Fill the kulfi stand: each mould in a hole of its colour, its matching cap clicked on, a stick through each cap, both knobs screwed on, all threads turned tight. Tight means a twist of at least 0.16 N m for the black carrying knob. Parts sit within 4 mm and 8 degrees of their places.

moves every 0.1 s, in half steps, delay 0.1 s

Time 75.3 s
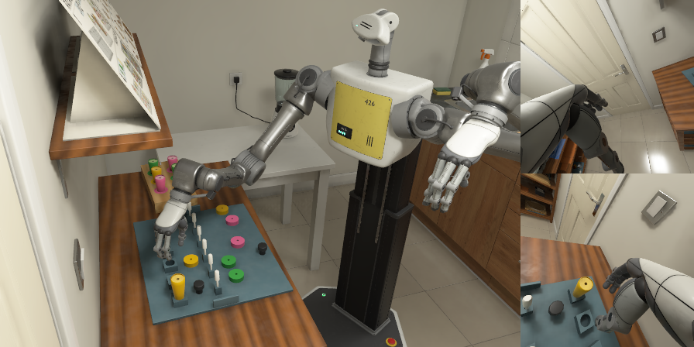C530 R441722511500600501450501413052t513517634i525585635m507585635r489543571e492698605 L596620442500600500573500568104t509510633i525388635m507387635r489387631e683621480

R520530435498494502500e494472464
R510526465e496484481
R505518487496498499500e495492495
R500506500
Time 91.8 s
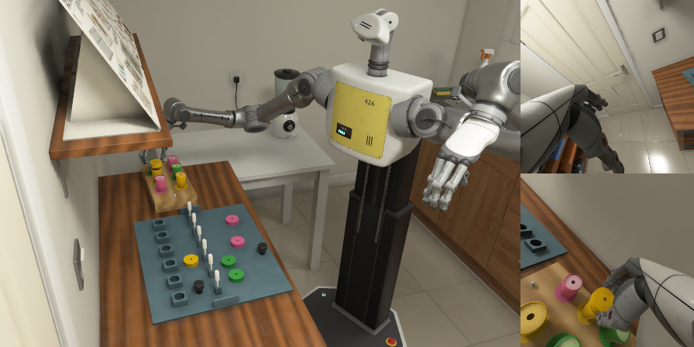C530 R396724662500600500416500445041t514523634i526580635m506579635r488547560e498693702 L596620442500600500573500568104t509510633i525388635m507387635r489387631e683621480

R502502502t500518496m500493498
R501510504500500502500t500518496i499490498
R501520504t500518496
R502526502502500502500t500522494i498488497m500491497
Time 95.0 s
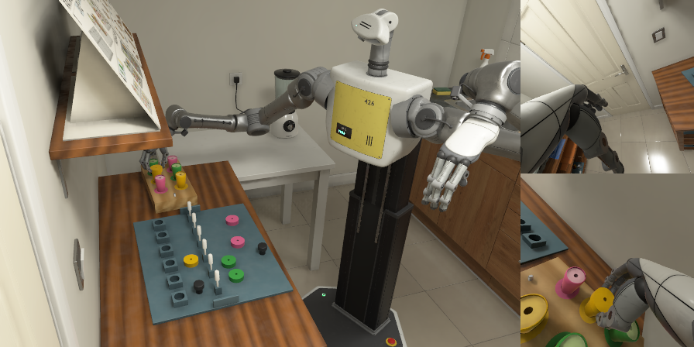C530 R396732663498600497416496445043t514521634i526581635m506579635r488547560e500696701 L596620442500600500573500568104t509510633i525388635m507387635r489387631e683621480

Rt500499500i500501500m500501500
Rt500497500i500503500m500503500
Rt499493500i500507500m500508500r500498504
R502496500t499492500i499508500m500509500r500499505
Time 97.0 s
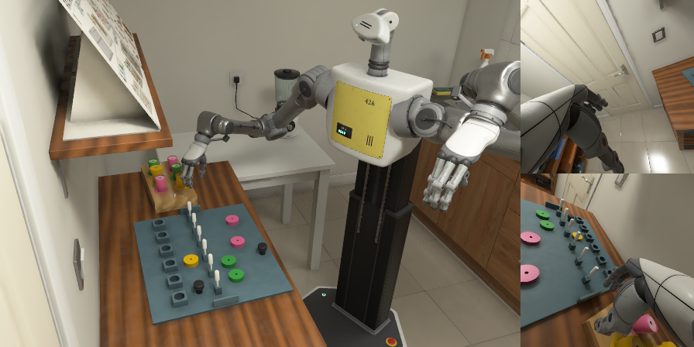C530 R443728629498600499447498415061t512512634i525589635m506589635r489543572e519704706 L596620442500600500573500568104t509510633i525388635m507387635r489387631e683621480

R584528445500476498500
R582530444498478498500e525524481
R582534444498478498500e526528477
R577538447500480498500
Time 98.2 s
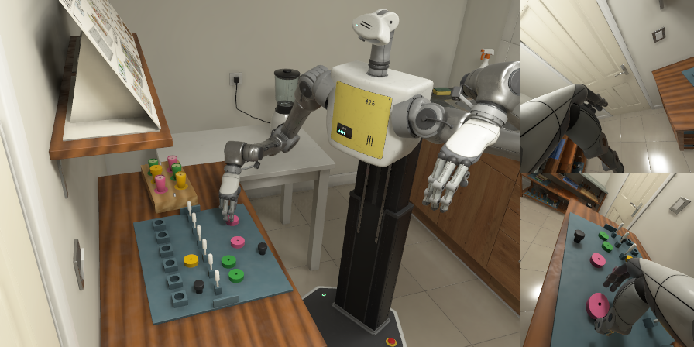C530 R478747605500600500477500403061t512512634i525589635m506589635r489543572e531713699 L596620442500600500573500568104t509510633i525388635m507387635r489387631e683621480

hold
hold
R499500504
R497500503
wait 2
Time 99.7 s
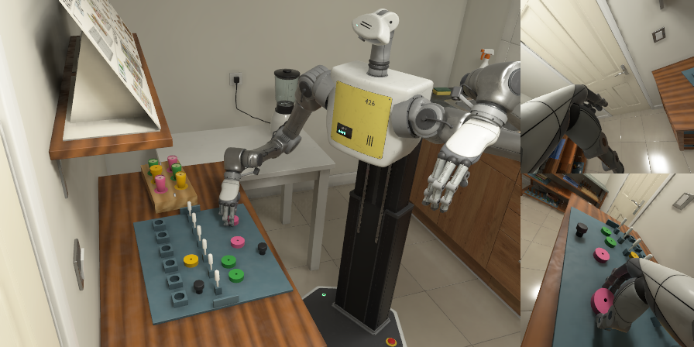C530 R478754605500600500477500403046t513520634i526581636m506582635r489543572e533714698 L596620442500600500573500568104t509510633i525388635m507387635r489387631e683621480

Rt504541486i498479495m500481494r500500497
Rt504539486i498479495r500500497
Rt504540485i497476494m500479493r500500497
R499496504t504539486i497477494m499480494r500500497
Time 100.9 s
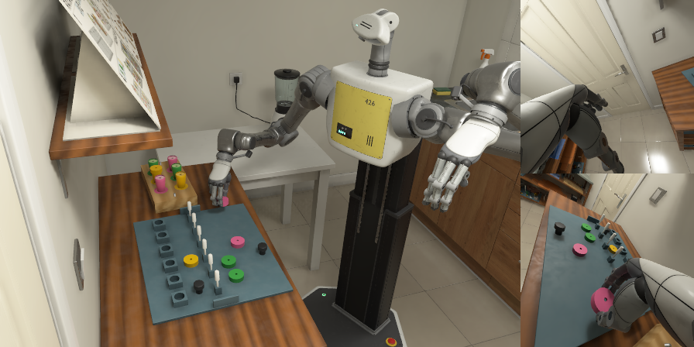C530 R464738621500600500460500408042t514522634i526580635m507580635r489545561e529707707 L596620442500600500573500568104t509510633i525388635m507387635r489387631e683621480

R435462580500524500500t502524494i498486497m500489497e490474528
R435464580500524500500t502527493i498486497m499488496e491476525
R435466580500524500500t502529492i498485497m499487496e489476522
R433470580502526500500t502530492i497484497m500486496e486476517
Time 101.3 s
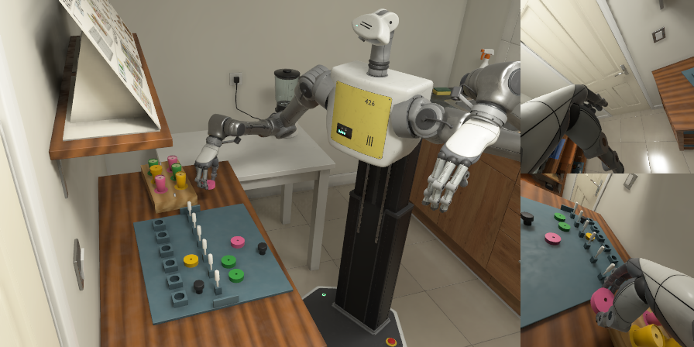C530 R452731636500600499446499416041t514522634i526580635m506579635r489547560e528703712 L596620442500600500573500568104t509510633i525388635m507387635r489387631e683621480

R433472582502526500500t502530492e484478515
R433472582502526500500t502530492e485480513
R435474582502524502500t502529492i498484496e483482511
R435476582502524502500t502529492m500487496
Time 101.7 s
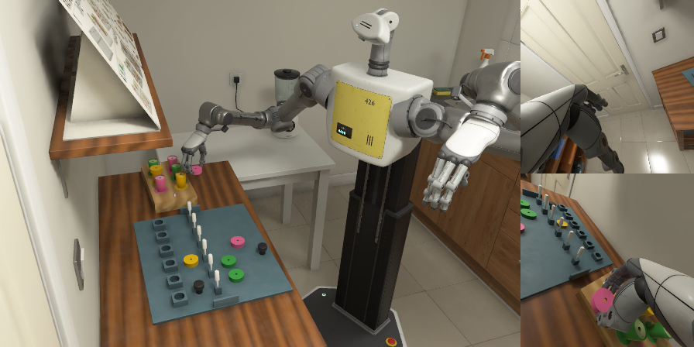C530 R437725653501600499431500428041t514522634i526580636m507579635r489547560e525698716 L596620442500600500573500568104t509510633i525388635m507387635r489387631e683621480

R433480583502526500500t502528492i498485496
R433482584502526500500t502528493i498485497
R433486583502526502500t502528493
R433492580502526502500t502528492
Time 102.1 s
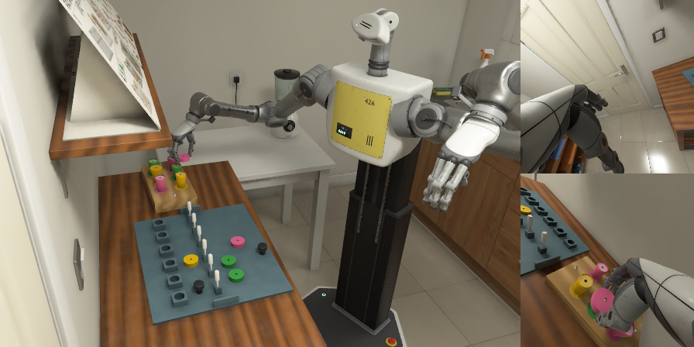C530 R422721671501600499419500442041t514522634i526579635m507579635r489547560e520694718 L596620442500600500573500568104t509510633i525388635m507387635r489387631e683621480

R439502575502524500500t502528493
R447510564502520500500t502527493m499488496
R466516542502514502500t502527493i498486497
R485520521t502527493
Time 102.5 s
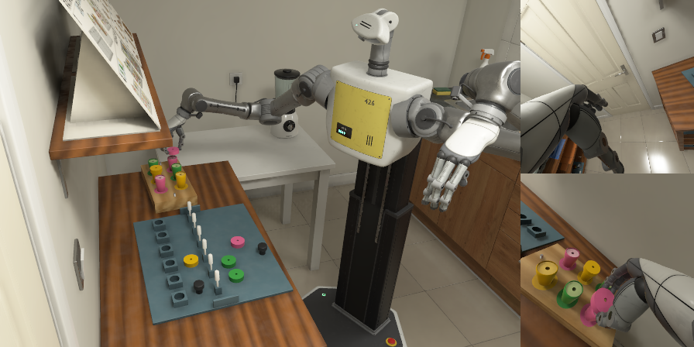C530 R409722686501600499410500456041t514522634i526580636m507579635r489547560e514691717 L596620442500600500573500568104t509510633i525388635m507387635r489387631e683621480

R496514507502502502500t502527493
Rt502527493
Rt502527493
Rt502527493
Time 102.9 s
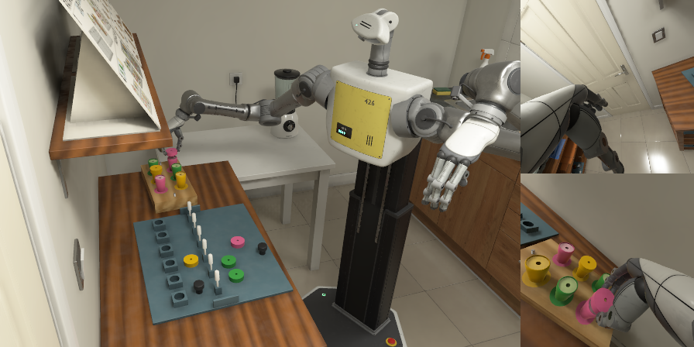C530 R408724688500600500410500457041t514522634i526580636m506579635r489547560e514691716 L596620442500600500573500568104t509510633i525388635m507387635r489387631e683621480

Rt502527493
Rt502527493
R504498501t502527493i498485497
R504498499t502527493
Rt502527493
Rt502527493
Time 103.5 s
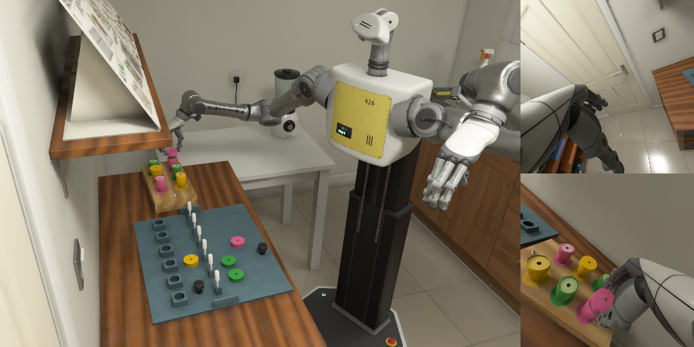C530 R408724688500600500410500457041t514522634i526579636m506579635r489547560e514691716 L596620442500600500573500568104t509510633i525388635m507387635r489387631e683621480

Rt502527493
Rt502527493
R502502500t502527493
R502510500498500500500t502527493
R502520500t502527493
R504524501t502527493
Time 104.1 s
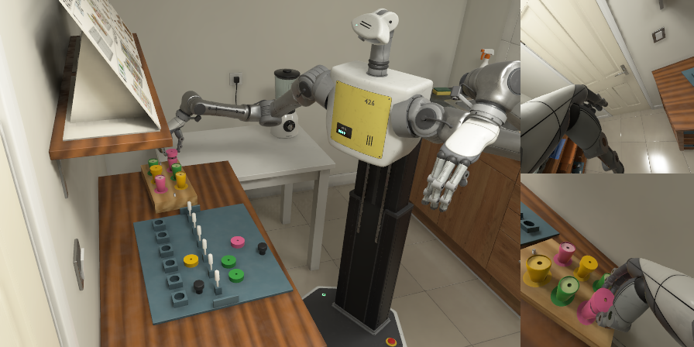C530 R408726687500600499410500457041t514522634i526579636m506579635r489547560e514692716 L596620442500600500573500568104t509510633i525388635m507387635r489387631e683621480

R503528503500500502500t502526493
R502530502t502526493
R502530500t502527493
R502526500t502527493
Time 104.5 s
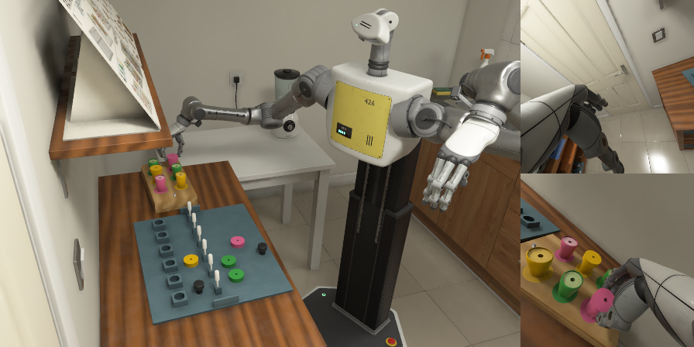C530 R408732688499600499410499457041t514522634i526579636m506579635r489547560e516694714 L596620442500600500573500568104t509510633i525388635m507387635r489387631e683621480

R504530501t502529493
Rt503531491i498485496m500487496
R502520502t503532491
R501502504t503532491i498485496
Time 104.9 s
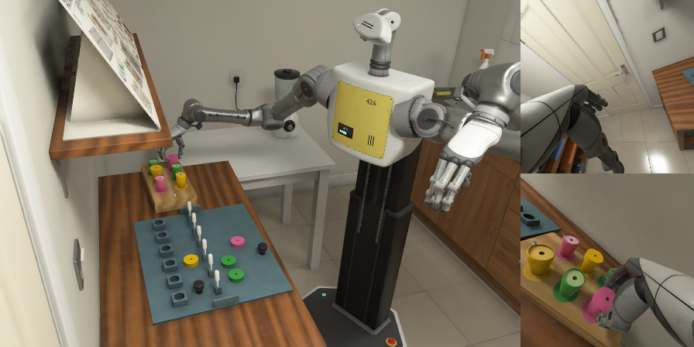C530 R409734687498600499410498457041t514522634i526579635m506579634r489547560e516695714 L596620442500600501573500568104t509510633i525388635m507387635r489387631e683621480

R503484505t503532491m500486497e498498500
R503466505t503533490i497484496m500486496
R502456502t503532491i497485497
R504464501t503531491
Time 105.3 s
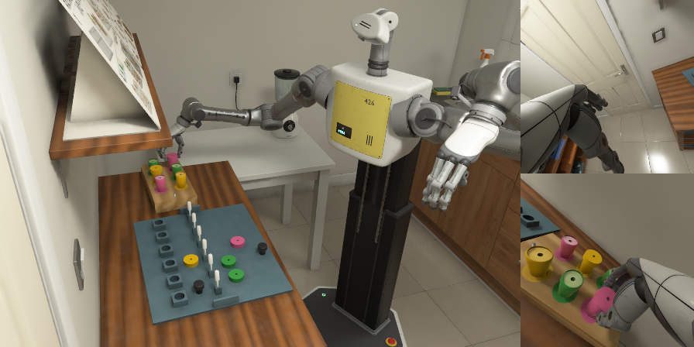C530 R408731688499600499410499457041t514522634i527578635m506579635r489547560e516695714 L595620442500600500573500568104t509510633i525388635m507387635r489387631e683621480

R502476500t503530492i498485497m501487496
R502488500t502528492i498486497
Rt502527493m501488496
Rt502526493i497487497
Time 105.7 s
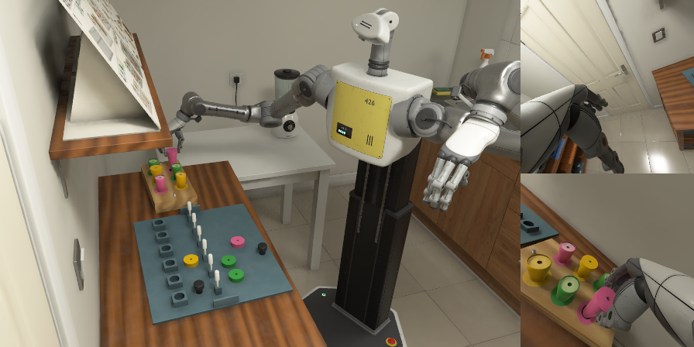C530 R409726688499600499410499457041t514522634i527579635m506579635r489547560e515693715 L596620442500600500573500568104t509510633i525388635m507387635r489387631e683621480

Rt502526493
R502502500t502525494
R502510500t502525494
R504520501502500502500t502526493
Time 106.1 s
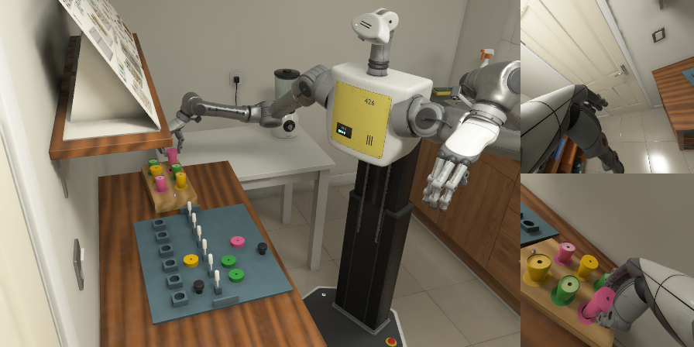C530 R408727688499600499410499457041t514522634i526579635m506579635r489547560e515693715 L596620442500600500573500568104t509510633i525388635m507387635r489387631e683621480

R504526501t502526493
R502528498502500502500t501513498i499494499m500494499
R502524498t500499500i500499500m500499500
R504516501500500502500i500501500m500501500
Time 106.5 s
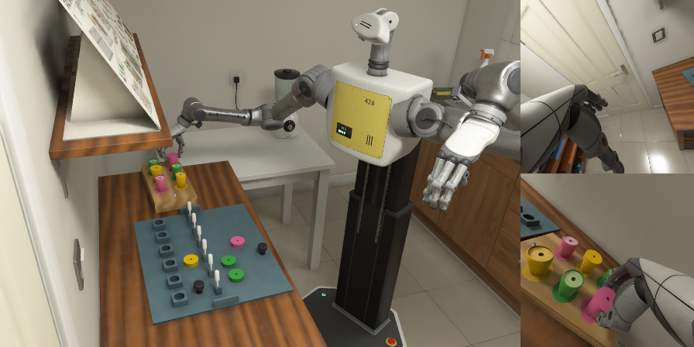C530 R409733687498600500410498457042t514521634i526579635m506579635r489547560e516695714 L596620442500600500573500568104t509510633i525388635m507387635r489387631e683621480

hold
Rt500501500i500501500m500501500
Rt500499500i500501500m500501500
Rt499495500i500505500m500505500
Rt499491500i499509500m501510500r500498505
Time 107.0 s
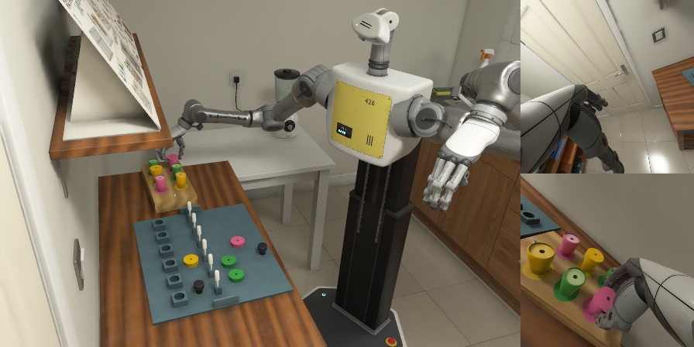C530 R409734687497600500410497457046t513519634i527581635m506581635r489547560e517696713 L596620442500600500573500568104t509510633i525388635m507387635r489387631e683621480

R502492500t499493500
R502478500t500497500i499504500m500504500r500499506
R508466492500498500500r500499506
R518462475500494500500m500499500r500499505
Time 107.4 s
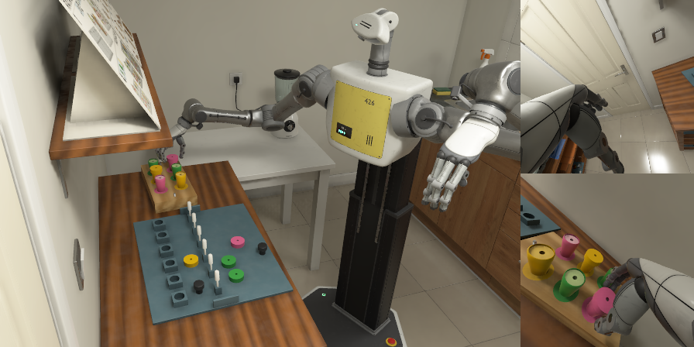C530 R409732687497600500410498457062t512512634i526590635m507590635r489545565e517696714 L596620442500600500573500568104t509510633i525388635m507387635r489387631e683621480

R535466450500488500500r500499504
R551476427500482500500
R560486413500478500500
R564492405500476498500
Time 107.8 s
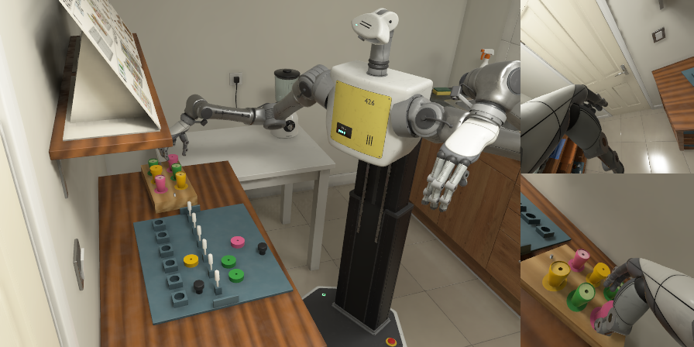C530 R415725677497600500414497450061t512512634i526590635m507590635r489544571e519695715 L596620442500600500573500568104t509510633i525388635m507387635r489387631e683621480

R566498404500474498500e508516490
R566502406498474498500e507520485
R564504405498474498500
R564506405498476498500
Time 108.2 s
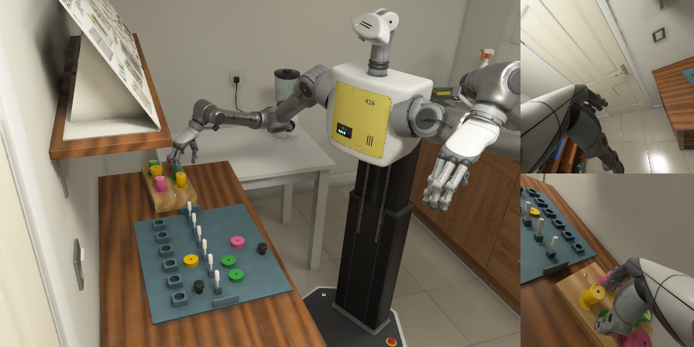C530 R429725657497600501424498435061t512512634i526590635m507590635r489544571e522699714 L596620442500600500573500568104t509510633i525388635m507387635r489387631e683621480

R564508405498476498500
R564510405498474498500
R563512407498474498500
R563512407498476498500e492526463
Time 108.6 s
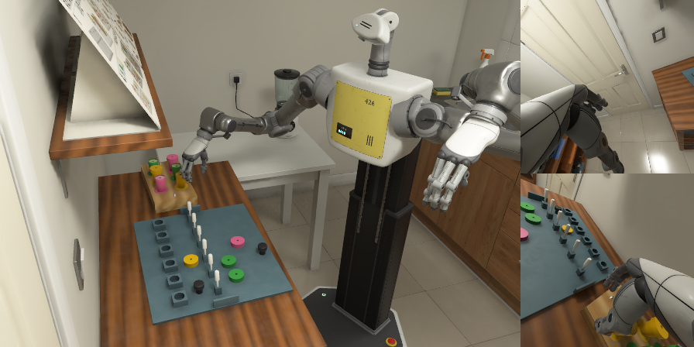C530 R442727636498600501437499422061t512512634i526590635m507590635r489544571e521702710 L596620442500600500573500568104t509510633i525388635m507387635r489387631e683621480

R563514407498476498500
R564516405498476500500
R564518405498476500500
R563518409498476498500
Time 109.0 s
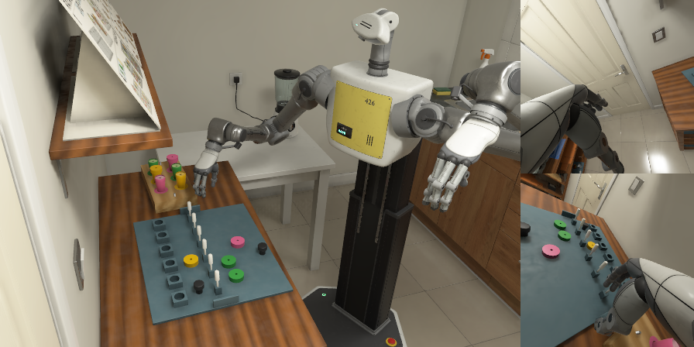C530 R456730615499600500452500412061t512512634i526590635m507590635r489544571e519707702 L596620442500600500573500568104t509510633i525388635m507387635r489387631e683621480

R563520409498476498500e486528444
R563522409498476500500e489530438
R560524411500476500500e489528438
R560528411498476498500e492526435
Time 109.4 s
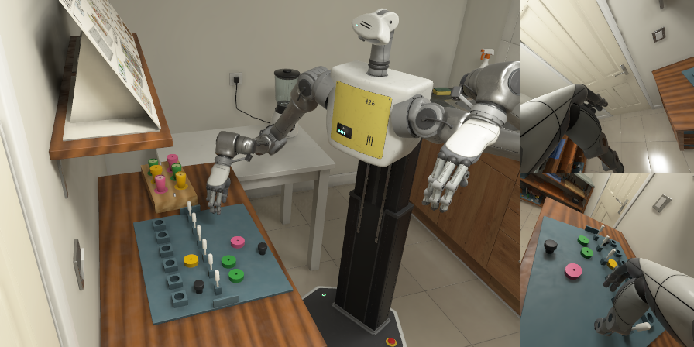C530 R469735595499600500469500405061t512512634i526590635m507590635r489544571e517713690 L596620442500600500573500568104t509510633i525388635m507387635r489387631e683621480

R557534416498478498500
R553538426498480500500
R539538445498484500500
R523532470
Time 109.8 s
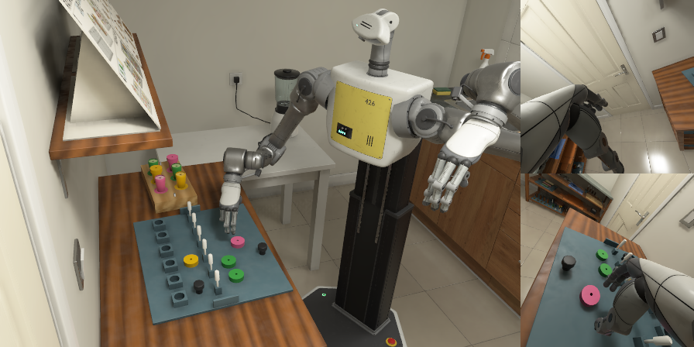C530 R482743576500600501485501401061t512512634i526590635m507590635r489544571e516718677 L596620442500600500573500568104t509510633i525388635m507387635r489387631e683621480

R510520490498496500500
hold
hold
R500500502
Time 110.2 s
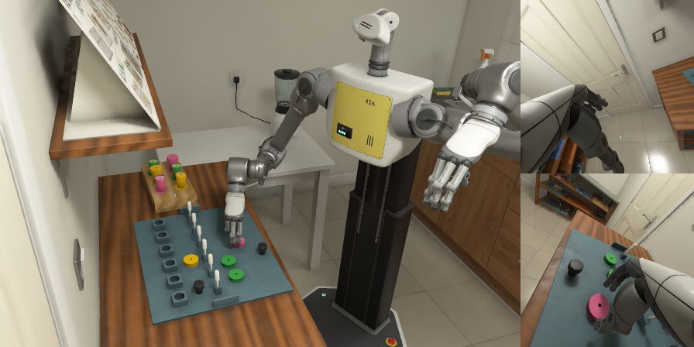C530 R485747572500600500489500401061t512512634i526590635m507590635r489544571e517720674 L596620442500600500573500568104t509510633i525388635m507387635r489387631e683621480

R500500502
R500502502
R499508504
R499518504
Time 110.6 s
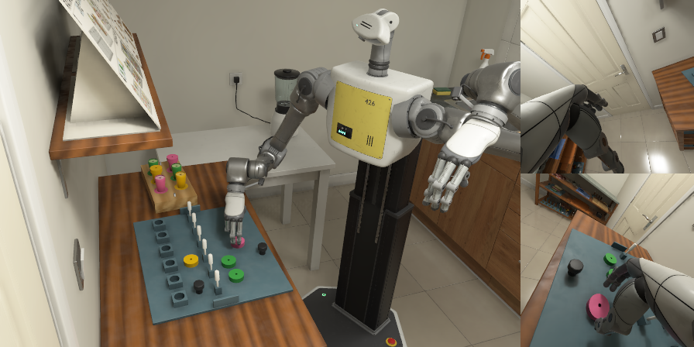C530 R485748571500600500489500401061t512512634i526590635m507590635r489544571e517720674 L596620442500600500573500568104t509510633i525388635m507387635r489387631e683621480

R497528503
R497528503t501503500i500497500m500497500
R499522504t501507500i500493500m500493500
R501512504t502510500i500490500m500490500
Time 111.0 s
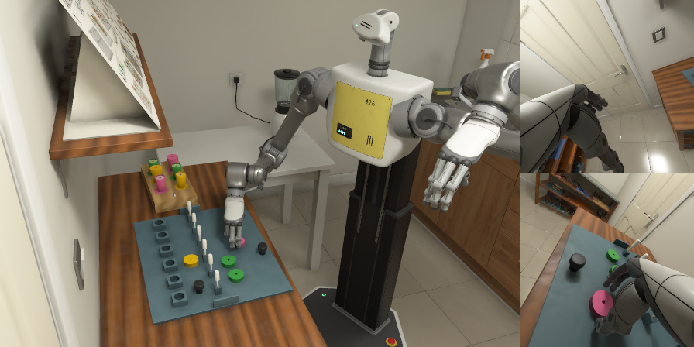C530 R484753572500600500489500401060t512513634i525589636m507589635r489544571e518720675 L596620442500600500573500568104t509510633i525388635m507387635r489387631e683621480

Rt502511500i500489500m500489500
R500500502t500509499i500496499m500496499r500500499
Rt502523495i499490498m500491497r500500497
Rt504538487i498483495m499485494
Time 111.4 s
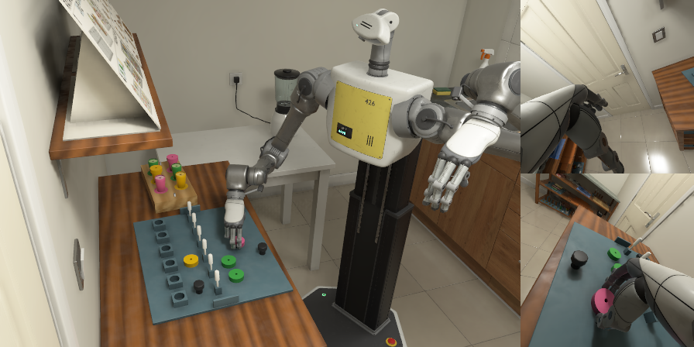C530 R484755572500600500489500401044t514520634i526580636m507580635r489544571e519720675 L596620442500600500573500568104t509510633i525388635m507387635r489387631e683621480

Rt504540486i498480495m499482494r500500497
Rt504540485i497477494m499479493r500500497
Rt504539486r500500497
R499492504t503537487i497478495m500480494r500500497
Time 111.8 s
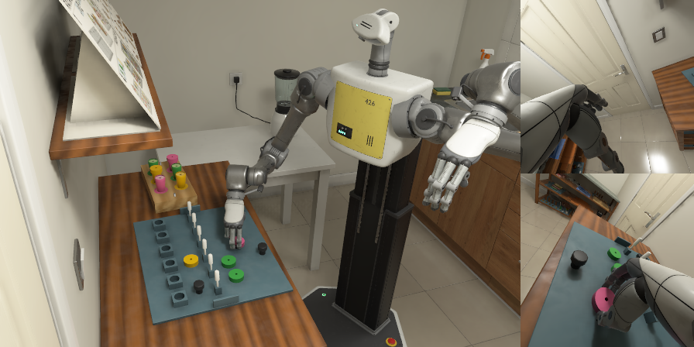C530 R484755572500600500489500401040t514524634i526580635m506580635r489544567e519720675 L596620442500600500573500568104t509510633i525388635m507387635r489387631e683621480

R499480504t503534489i498480496m500482495r500501497
R487466513500504500500t502531490i498482496m500484495r500501497
R469452530500508500500t502527492i498485497m500486496r500501497
R451446547500514498500t501524494i498487497m501488496e479484522
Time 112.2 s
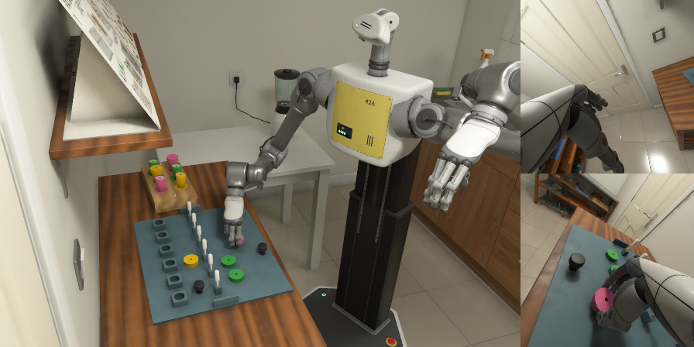C530 R483751573500600500488500401041t514523634i526580636m506580635r489545563e517720676 L596620442500600500573500568104t509510633i525388635m507387635r489387631e683621480

R436446560500516500500t501522495m501489497r500501498e478480528
R431452565500518500500t501521495
R426456568500520500500t501522495i499488498r500501499
R425460570500520500500t501524494
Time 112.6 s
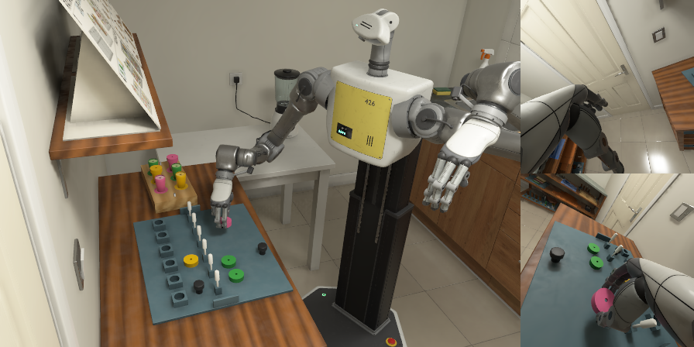C530 R470740584500600500477500403042t514522634i526580635m507579635r489546560e513715682 L596620442500600500573500568104t509510633i525388635m507387635r489387631e683621480

R423462571500520500500t501528492i498486497m499487496
R423466571500520500500t502529492i498485497m499486496e481474529
R423468571502520500500t502530492e482476525
R423470571502520500500t502530491i498484496m500485495e480474524
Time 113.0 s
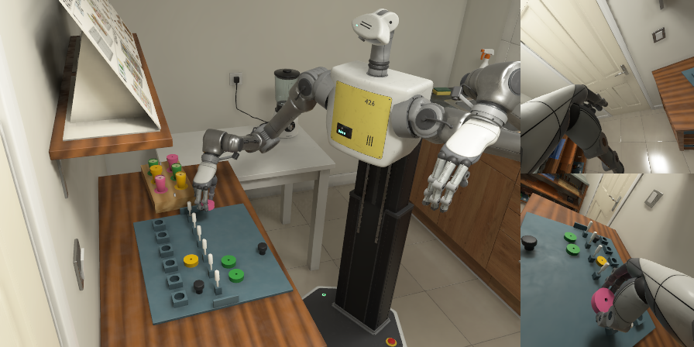C530 R454731599500600499462499407041t514522634i526580635m506579635r489546560e509709691 L596620442500600500573500568104t509510633i525388635m507387635r489387631e683621480

R423472571500520500500t502530491e481474522
R421474573500520500500t502529492m500486496
R421474573502522500500t501529492i498485497
R423478571502522500500t501529492
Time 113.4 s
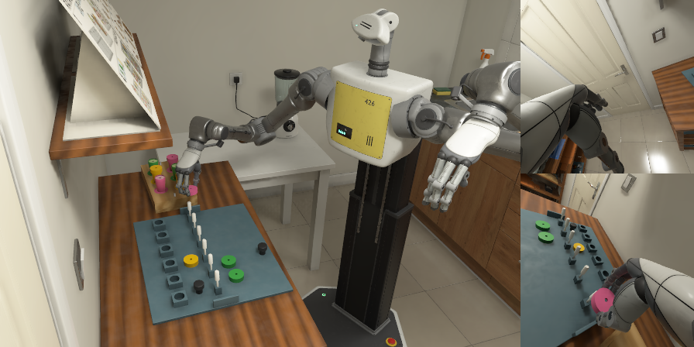C530 R437725614501600499449500414041t514522634i526579635m507579635r489546560e505703696 L596620442500600500573500568104t509510633i525388635m507387635r489387631e683621480

R423480571502520502500t501528492i498486497m500487496
R421484573502520502500t501527493
R421488573500522502500t501526493m500488496e480482500
R425494570500520502500t501526493e480486496
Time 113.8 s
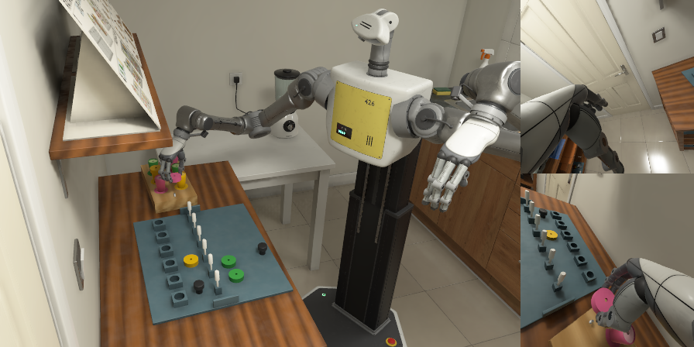C530 R419721630501600500436500423041t514522634i526579635m507579635r489546560e500697700 L596620442500600500573500568104t509510633i525388635m507387635r489387631e683621480

R433504563502518502500t501526493i498487497
R449514548502514502500t501526493
R471520528502508502500t501526493
R489518512t501526493
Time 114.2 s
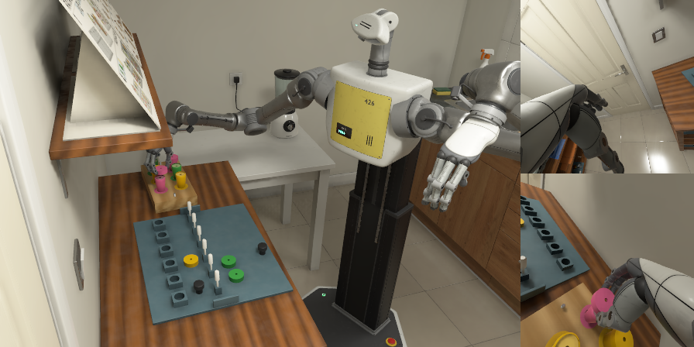C530 R405722643501600499427500432041t514522634i526579635m507579635r489546560e497694699 L596620442500600500573500568104t509510633i525388635m507387635r489387631e683621480

Rt501526493
Rt501526493i498486497
Rt501526493
R502498500500502500500t501526493
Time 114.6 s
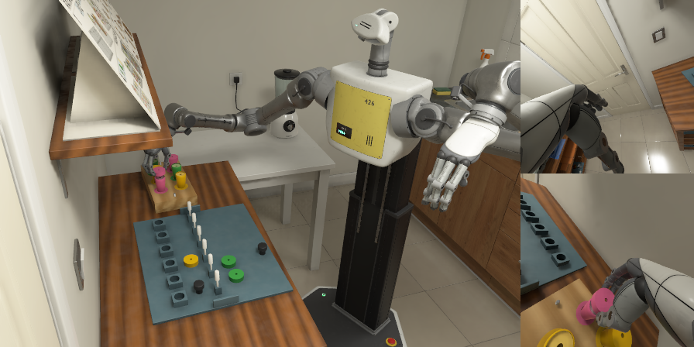C530 R403724644500600500426500433041t514522634i526579635m507579635r489546560e497695699 L596620442500600500573500568104t509510633i525388635m507387635r489387631e683621480

Rt501526493
Rt501526493
R502504500t501526493
R503512503t501526493
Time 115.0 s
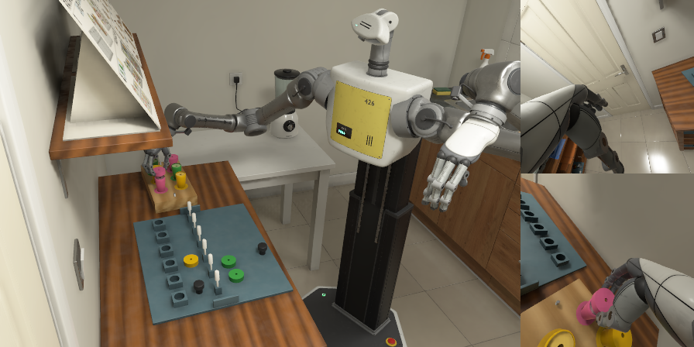C530 R403725644500600500425500434041t514522634i526579635m507579635r489546560e497695699 L596620442500600500573500568104t509510633i525388635m507387635r489387631e683621480

R503520503500500502500t501526493
R504524501t501526493
R504528501t501526493
R502530502t501526493
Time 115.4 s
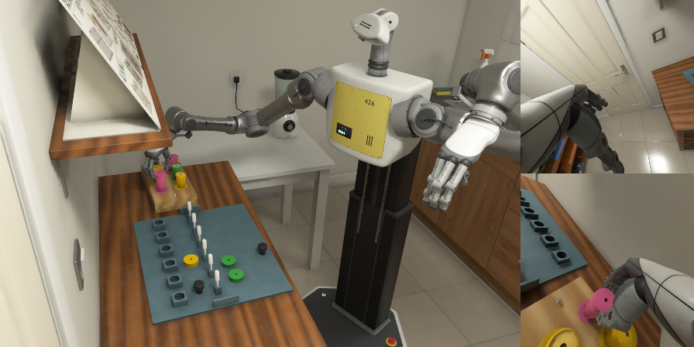C530 R403729644499600500425499434041t514522634i526579635m507579635r489546560e498697698 L596620442500600500573500568104t509510633i525388635m507387635r489387631e683621480

R502530502t501526493
R502526500t501526493
R504528501t501530492i498486497m500487496
Rt503533490i498484496m499486496
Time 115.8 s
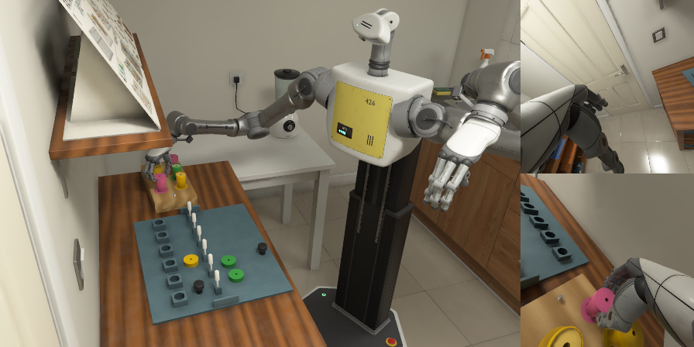C530 R403733644498600500425499434041t514521634i526579635m507579634r489546560e499698697 L596620442500600500573500568104t509510633i525388635m507387635r489387631e683621480

R502520502t503535489i498483496m499485496
R502510502t504536489
R503494505t504536489m500485496
R501476504t504536489
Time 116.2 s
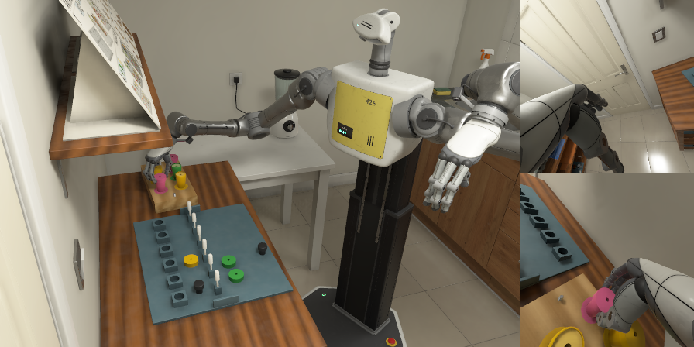C530 R403733644498600500425499434041t514522634i526578635m506578634r489546560e499698697 L596620442500600500573500568104t509510633i525388635m507387635r489387631e683621480

R502462502t503534490
R504462501t503531491i498485497m500486496
R504474501t503529492i498486497m500487496
Rt502527493i498487497m500488496
